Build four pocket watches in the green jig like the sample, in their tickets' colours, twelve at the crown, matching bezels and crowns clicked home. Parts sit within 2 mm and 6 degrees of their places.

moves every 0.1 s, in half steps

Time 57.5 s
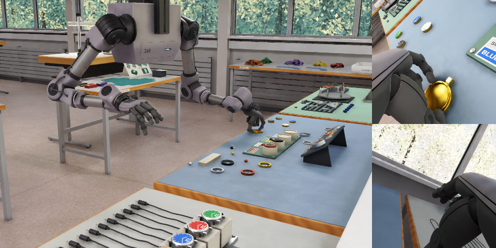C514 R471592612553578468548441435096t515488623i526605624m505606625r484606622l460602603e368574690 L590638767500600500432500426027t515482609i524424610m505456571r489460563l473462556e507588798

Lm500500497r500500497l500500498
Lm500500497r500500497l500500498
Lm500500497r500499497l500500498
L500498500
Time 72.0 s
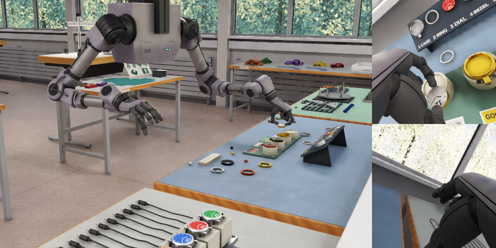C514 R470592612553578468547441435096t515488623i526605624m505606625r484606622l460602603e368574690 L616623734500600500405500532018t516477609i523433610m505455563r488458556l472460551e531583798

L462500378500520502500
L461502382500520502500
L463502384500518500500
L466500394500516500500
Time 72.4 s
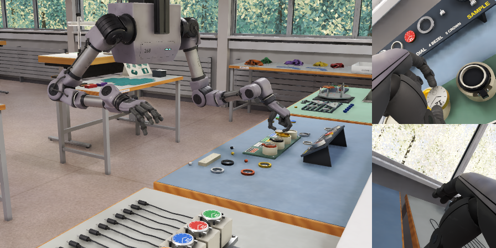C514 R471592612553578468547441435096t515488623i526605624m505606625r484606622l460602603e368574690 L609623711500600500410500544018t516477609i523433610m505455563r488458556l472460551e522593768

L472500413500514500500
L482500440500510500500
L490500463500506500500
L496500483
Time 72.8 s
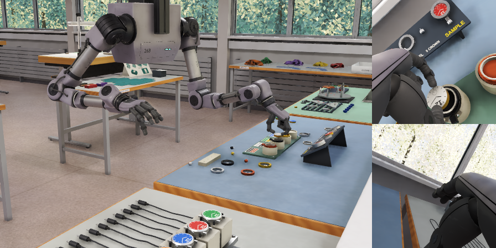C514 R471592612553578468547441435096t515488623i526605624m505606625r484606622l460602603e368574690 L604623696500600500414500551018t516477609i523433610m505455563r488458556l472460551e518594753

L499500494498502500500
L500500500
L500500502500500500500
hold
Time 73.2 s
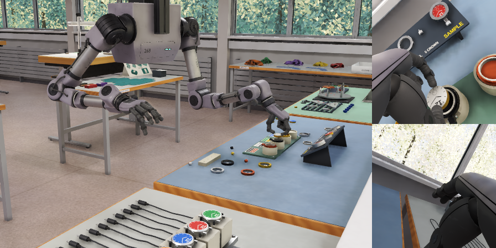C514 R471592612553578468548441435096t515488623i526605624m505606625r484606622l460602603e368574690 L604623696500600500414500552018t516477609i523433610m505455563r488458556l472460551e518594753

hold
L500506500
L500514500
L500518500500502500500
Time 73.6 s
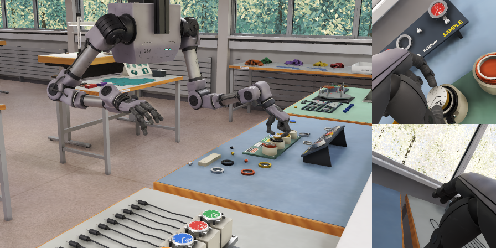C514 R471592612553578468548441435096t515488623i526605624m505606625r484606622l460602603e368574690 L604625696500600500415500552018t516477609i523433610m505455563r488458556l472460551e518594753

L500514500
L502510500
L500510500t500496499i500506497r500499500
L500508500
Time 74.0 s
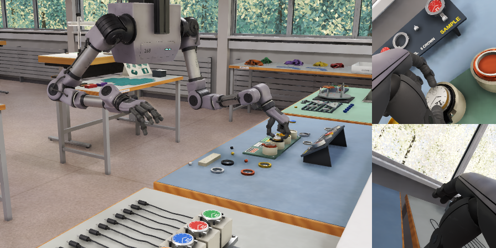C514 R471592612553578468548441435096t515488623i526605624m505606625r484606622l460602603e368574690 L604627696500600500415500553018t515477609i523433610m505455563r488458556l472460551e518594753

L500506500
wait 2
Li500504498
Lt500498499i500502499
Lt500501500i500499500
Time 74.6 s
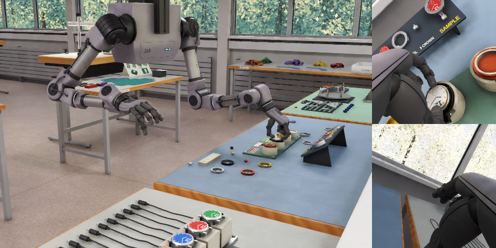C514 R471592612553578468548441435096t515488623i526605624m505606625r484606622l460602603e368574690 L604628696500600500415500552018t515477609i523433609m505455563r488457556l472460551e517594753

hold
Lt500502500i500499500
Lt500504500i500495500m500501505r500502504l500501503
Lt500504499i500494500m500502507r500503506l501502505
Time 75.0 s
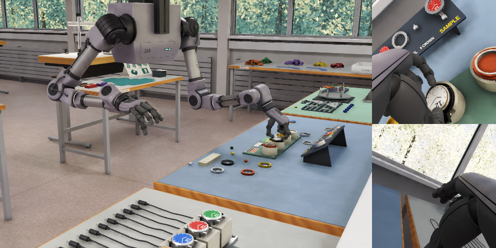C514 R471592612553578468548441435096t515488623i526605624m505606625r484606622l460602603e368574690 L604628696500600500415500552023t515480609i523429609m505456566r488459558l473461553e517594753

Lm500502507r500502507l501502506
Lm500500506r500501505l500501505
Li500499500r500500504
Lm500499503l500500502
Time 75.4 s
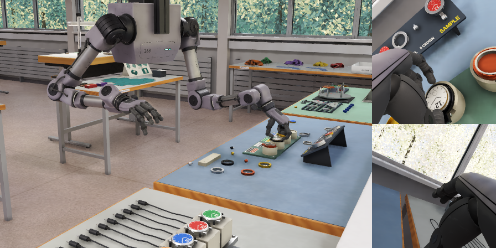C514 R471592612553578468548441435096t515488623i526605624m505606625r484606622l460602603e368574690 L604628696500600500415500552026t515482608i523426609m505456573r489460566l473462559e517594753

hold
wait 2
L500496500t500502500i500498500
L500494500
L500490500
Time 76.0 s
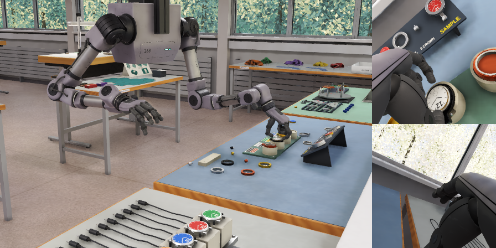C514 R471592612553578468548441435096t515488623i526605624m505606625r484606622l460602603e368574690 L604627696500600500415500552028t515484608i524424609m505456574r489460566l473463559e517594753

L500490500
L500490502
L502492502500498500500
L509496507500490500500
